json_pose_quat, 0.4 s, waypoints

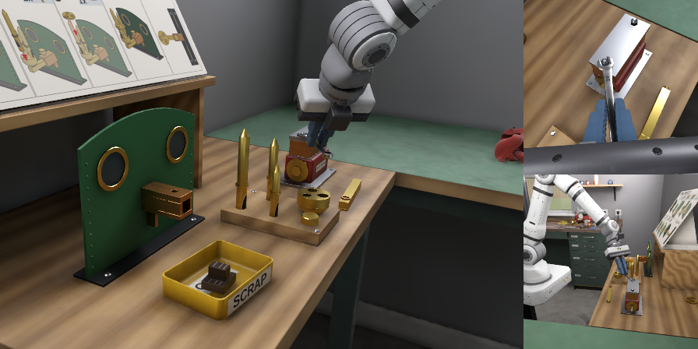R 568 9 928, 44 -42 -79, -69 -72 0, 10. Camera 206 720 1132, 52 -79 -33, -82 -57 6
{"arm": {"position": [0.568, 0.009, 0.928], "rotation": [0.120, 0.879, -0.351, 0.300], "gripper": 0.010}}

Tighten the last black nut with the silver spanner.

{"arm": {"position": [0.582, 0.021, 0.927], "rotation": [0.151, 0.832, -0.450, 0.287], "gripper": 0.000}}
